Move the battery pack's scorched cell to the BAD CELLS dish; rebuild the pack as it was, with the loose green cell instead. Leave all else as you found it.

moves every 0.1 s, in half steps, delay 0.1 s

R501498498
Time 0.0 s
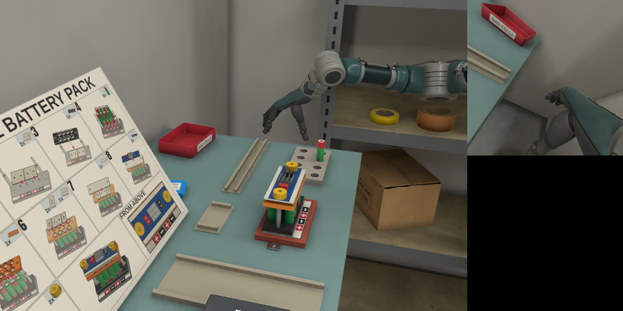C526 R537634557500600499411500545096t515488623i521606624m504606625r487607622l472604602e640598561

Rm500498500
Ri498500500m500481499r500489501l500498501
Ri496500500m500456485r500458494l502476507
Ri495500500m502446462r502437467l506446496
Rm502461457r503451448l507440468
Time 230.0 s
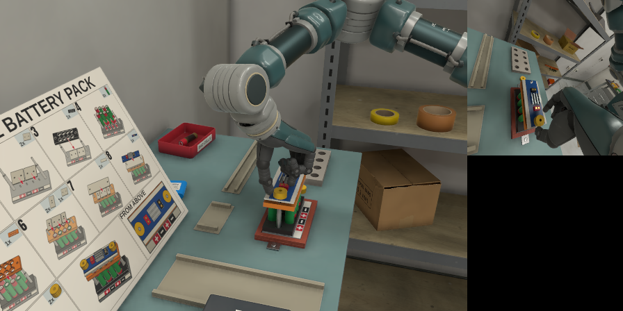C526 R520602428500600500582500558019t515523624i515571626m507543574r490540566l479539560e553535468

R502512496t500504500i500494500
Rt500506500i500494500
Rt500506500i501493500
R501500497500504500500t500502500i500499500
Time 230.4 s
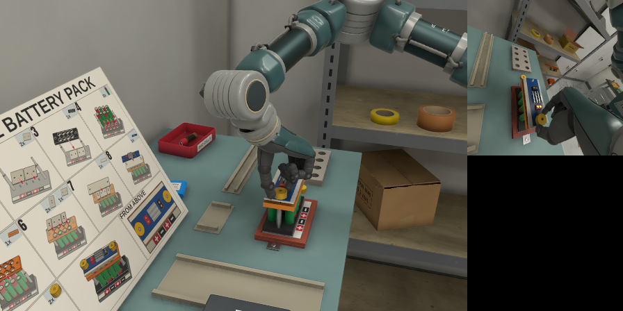C526 R520604428500600500582500557011t515528625i515565626m507543574r490540566l479539560e553535467

R501500497500522500500t500505498i501492497
R501502497498548501500t501510496i502487495m500500497r500500497l501500498
R502502499499580503500t502514495i503483494e510510522
R502500499501604502500m500500497r500500497l501500497
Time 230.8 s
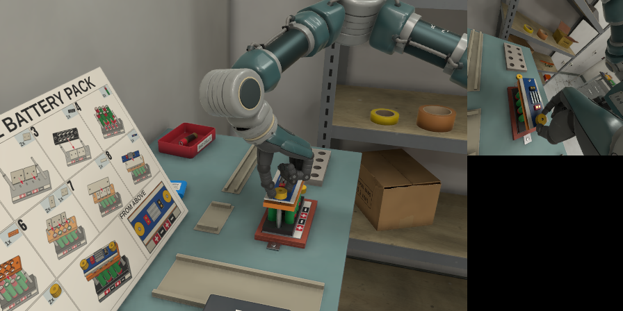C526 R520604428500600500590500544009t514530624i515563626m507543573r490540565l479539559e553536468

R501500497501618502500m500500497r500500497l501500497e529506543
R501500497498620501500m500500497r500500497
R502498499498620501500m500500497r500500497l500500498e552502564
R502500499498620501500m500500497r500500497l500500498e564514575
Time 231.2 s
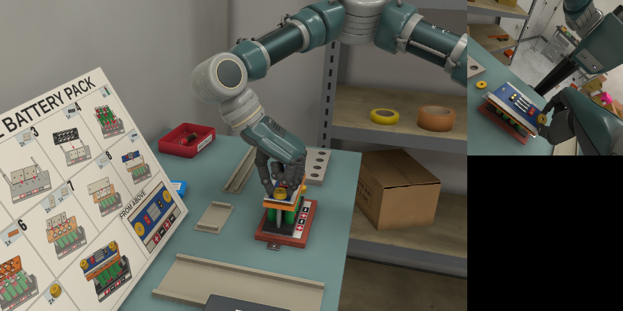C526 R520604428500600500592500460008t514530624i516562625m507544569r490540561l479539555e562538480

R501500497501620502500
R503500498501620502500t504514497i502486496m500500497r500501498l500501498
R503500498499622503500
R503500498499620503500
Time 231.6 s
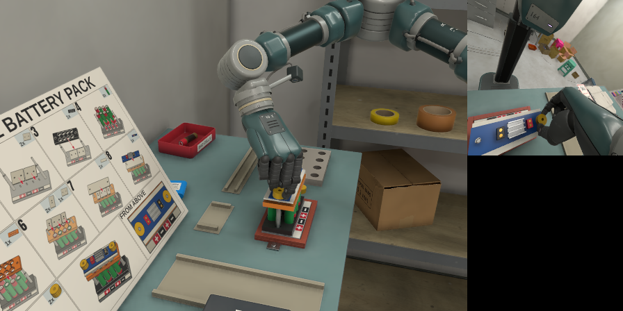C526 R520604428500600501541501409008t514530624i516562625m507544566r490540558l479539553e573539491

R503500498499614503500t505514496m500501498r499501499l500501499
R503502498499608503500e567446513
R502502496498588501500
R504500495498564501500r500501499l500501499
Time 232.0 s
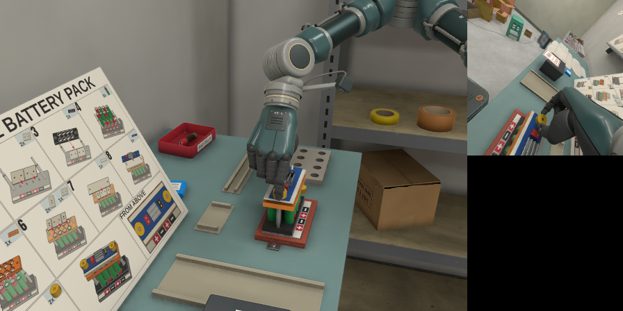C526 R520604428500600500463501407008t514530624i516562626m507545563r490541557l478541552e588532498

R502502496501548502500e512430468
R502500496503544501500
R503500498503544501500
R503500498502544499500e497432449
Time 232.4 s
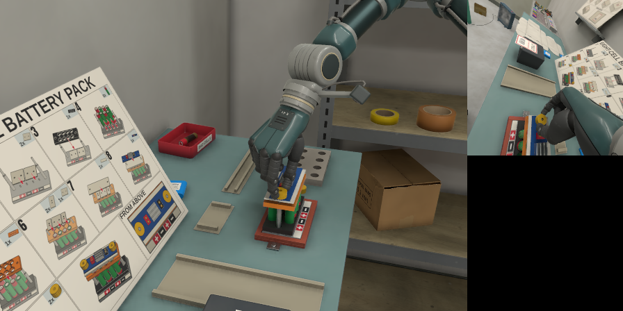C526 R520604428500600500427500431009t515530624i516562626m507545563r490542556l478542551e592513488

R503500498500542500500e498462468
R503502498500540500500e499488488
R503500498501540502500e499508506
R502500496503542501500e496528522
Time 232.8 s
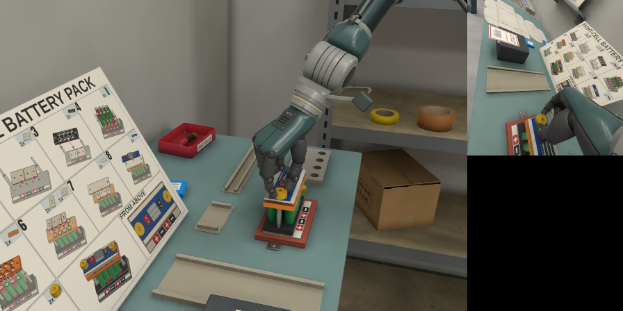C526 R520604428500600499412500452008t515530624i516562626m507545563r490542556l478542551e592508484

R502500496501542502500t505514496i501486495r500501500e491538530
R502500496500552500500e482546527
R502500496500578500500e461540509
R501500497501602502500e434534484
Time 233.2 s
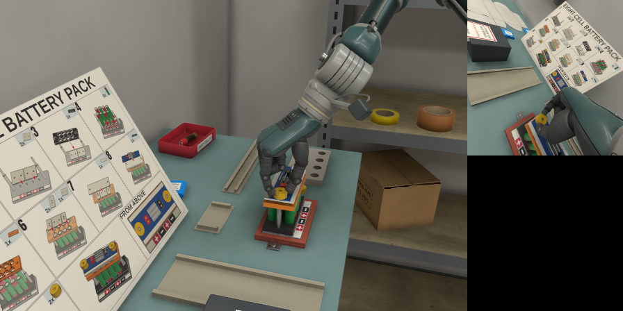C526 R520604428500600500402500480008t516530624i515562626m507545563r490543556l478542551e590514488

R501498497501616502500
R501498497501620502500
R502498496502622499500e413484409
R502498496502614499500
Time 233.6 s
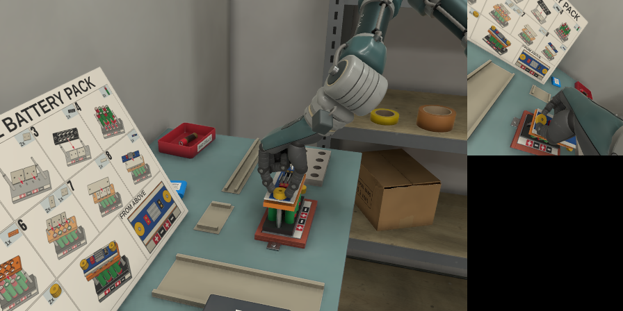C526 R520605428500600499421500562008t517530624i515562625m507545563r490543556l478542551e571516476

R502498496503594501500
R502498496502566499500
R502498496502534499500
hold
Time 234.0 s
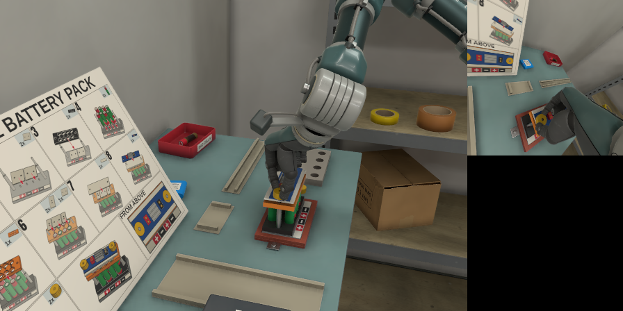C526 R520605428499600500465500594008t517530624i515562625m507545563r490543556l478542551e564516467

R502498496500502500500t502513496
Re501496497
hold
hold
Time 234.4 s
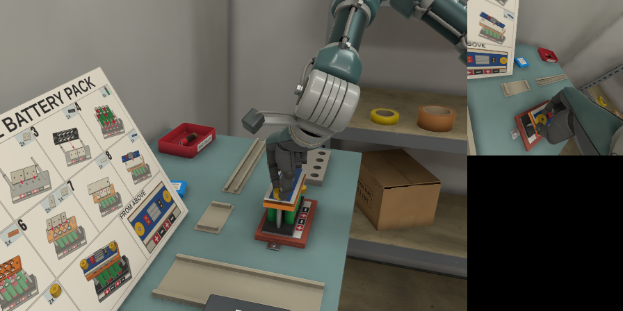C526 R520605428499600500470500595008t517530624i515562625m507545563r490543556l478542551e563516466

R501498497500498500500t501512497i502487496
R501498497500496500500t501505499i501494499
R501498497500498500500t500499500i500501500
R502496496500502500500
